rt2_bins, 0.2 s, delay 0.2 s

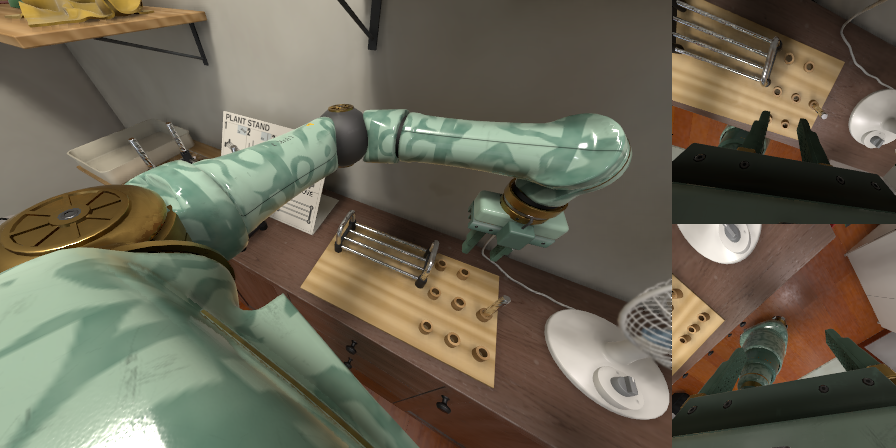R 342 -335 1051, 0 0 -100, -18 -98 0, 110. L 483 38 1030, 7 4 -100, 43 -90 -1, 39. Base. Head 46 49. Camera 118 56 1379, 46 47 -75, 72 -70 0

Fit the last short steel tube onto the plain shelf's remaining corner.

0 128 128 128 128 128 128 0 138 102 106 129 128 133 165 128 128 128 128 128
